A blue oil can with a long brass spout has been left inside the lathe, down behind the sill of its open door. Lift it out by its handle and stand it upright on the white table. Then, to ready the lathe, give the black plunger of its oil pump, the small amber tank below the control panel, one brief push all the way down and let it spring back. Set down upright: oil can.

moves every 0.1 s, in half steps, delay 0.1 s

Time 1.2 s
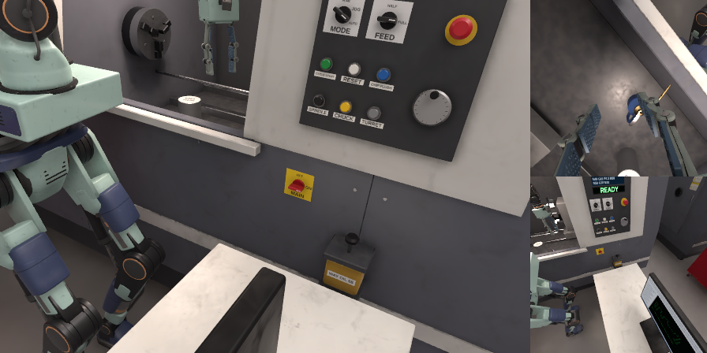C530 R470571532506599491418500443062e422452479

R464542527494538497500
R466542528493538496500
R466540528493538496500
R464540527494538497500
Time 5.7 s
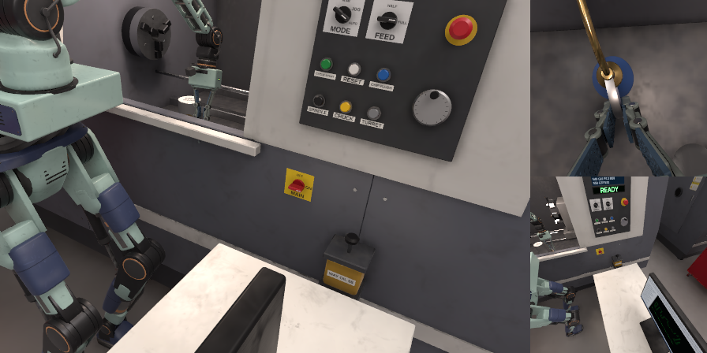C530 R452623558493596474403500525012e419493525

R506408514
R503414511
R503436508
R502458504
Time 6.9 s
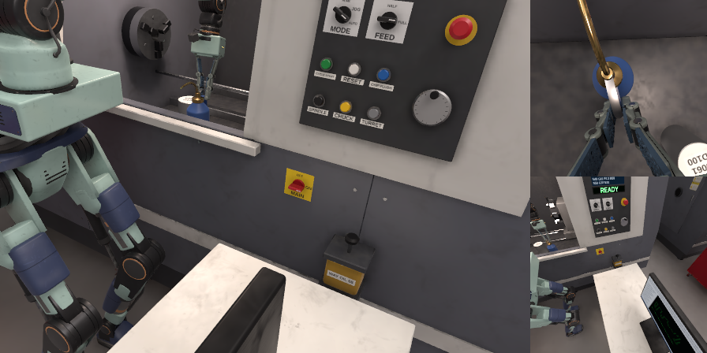C530 R454599560494596473403500523012e417481520

R518416441499486501500
R520410434499484501500
R518410430497484500500
R518414427497484500500
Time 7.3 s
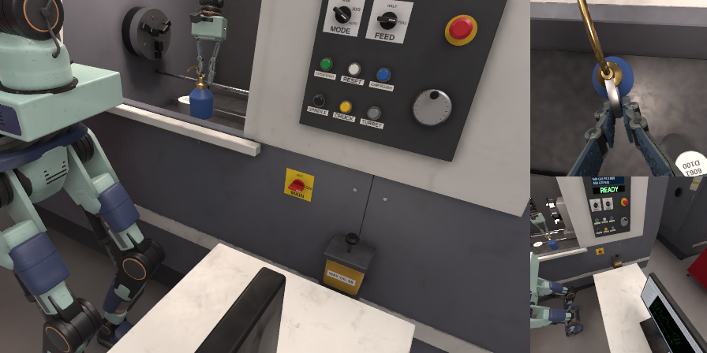C530 R458580546497596473401500511012e413463505

R519420420496482502500
R520426413496480502500
R517438407497480500500
R517448402499480501500
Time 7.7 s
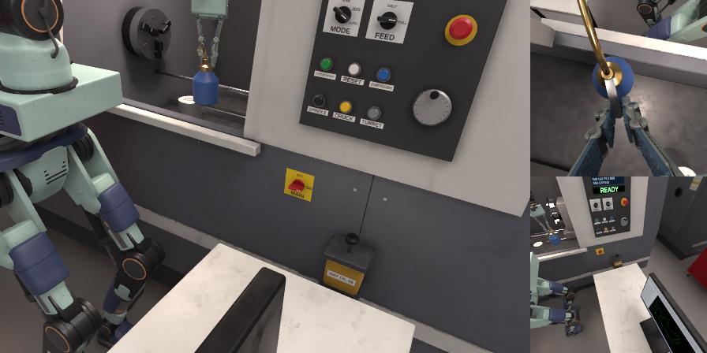C530 R462564528501596472400500497012e409451490

R518462394499480501500
R519474393497480500500e489468423
R518488392496480502500e496474421
R520498389496478502500e495480425
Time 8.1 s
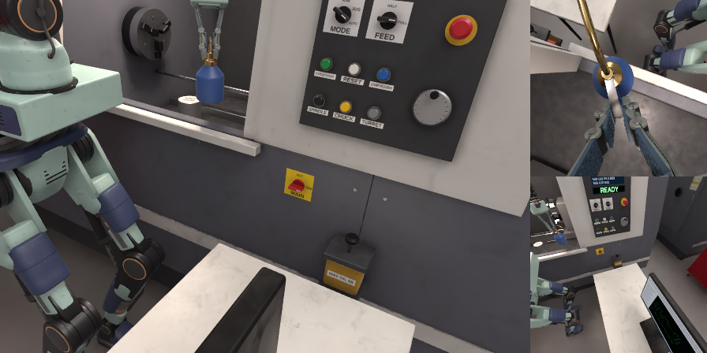C530 R466557505506596473402500481012e406443472

R522508390497476500500e493484437
R522516393497476500500e490488448
R522524396497476500500e492492461
R523532394497474500500
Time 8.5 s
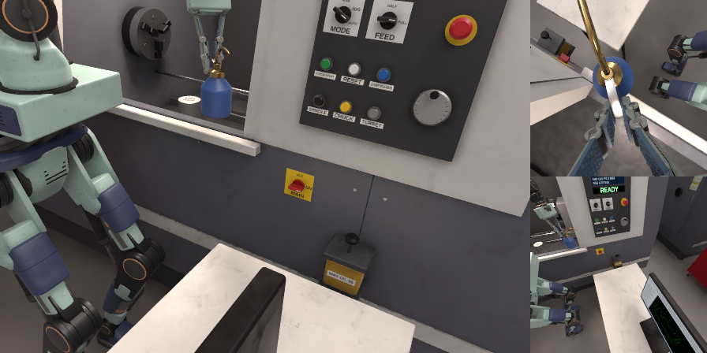C530 R470559484510596474406500466012e404441462

R522538396497472500500
R522540398497472500500
R522542401496470499500
R522546401496470499500
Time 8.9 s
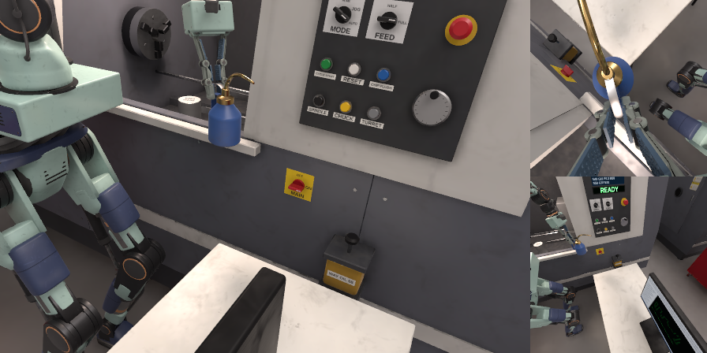C530 R475567462515596477415500447012e404440456

R521548403497468500500
R521550403497468500500
R519552401497466500500
R518552403499466499500
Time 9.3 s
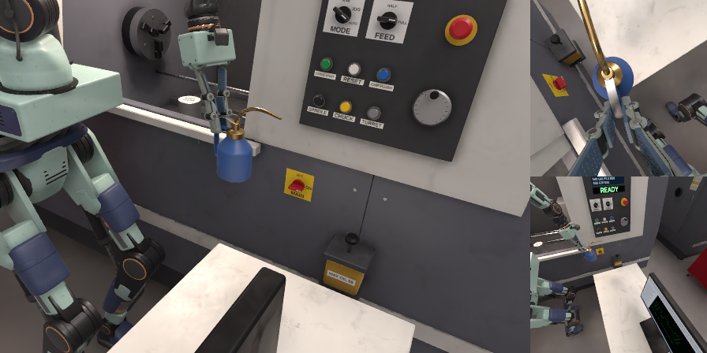C530 R480580438521596481434500425012e415443450

R517552402499464499500
R514554402496464499500
R514554402496462499500
R514554404499462499500
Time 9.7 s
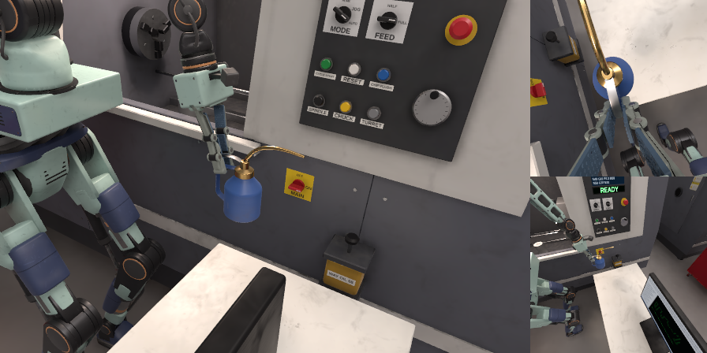C530 R484593417525596488457500410012e426449433

R511556402499462499500
R508558405499464499500
R508560408499464499500
R506564411499464499500
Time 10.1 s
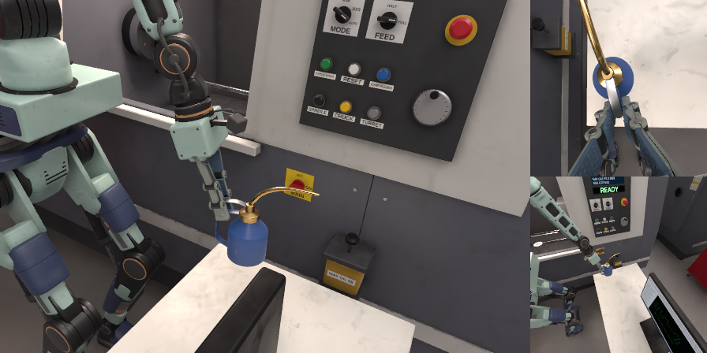C530 R486604399527596495481500402012e427459411

R504566430499472499500
R504566455497482497500
R503554479497490497500
R500534494
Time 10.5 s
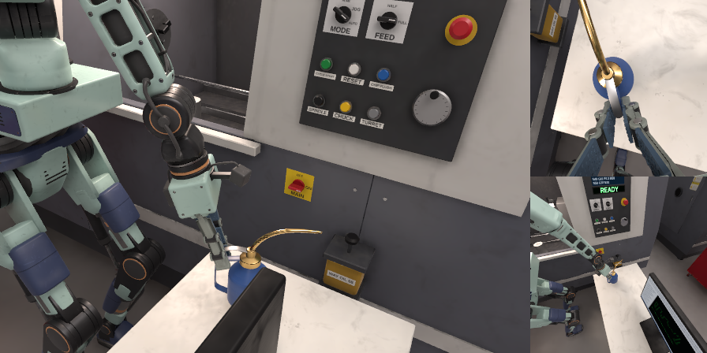C530 R488621383528596501504500400012e426477388

R499514499
hold
hold
R501496501501500499500
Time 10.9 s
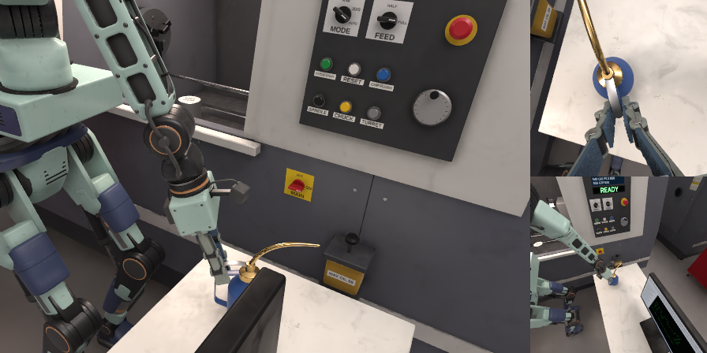C530 R487624383528596500504499400012e428478388

hold
R500498500501500496500
hold
R497498500
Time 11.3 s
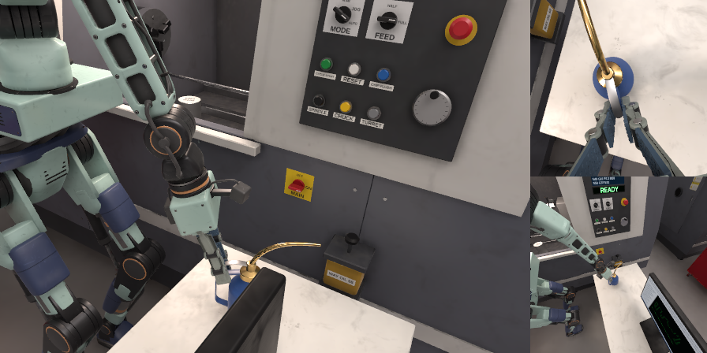C530 R488624383529596501505500400012e428479387

hold
R500502500
R500506500
R500508500
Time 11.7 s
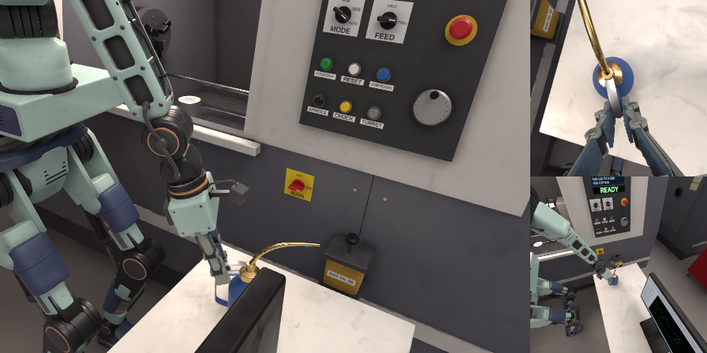C530 R488625383529596501504500400012e428479387

R500508500
R500508500
R500510500
R497510500
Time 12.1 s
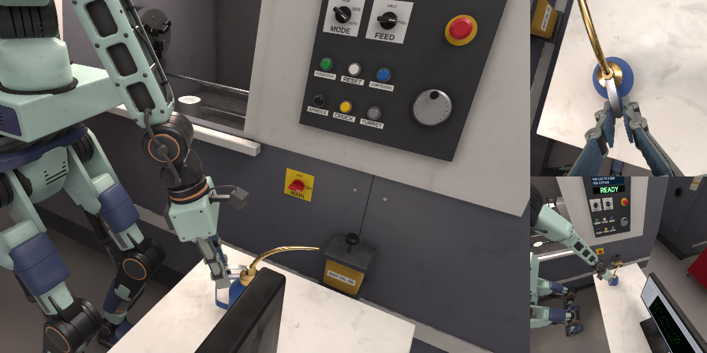C530 R488627383530595501505500400012e429480387

R499496501
R499496501
hold
hold
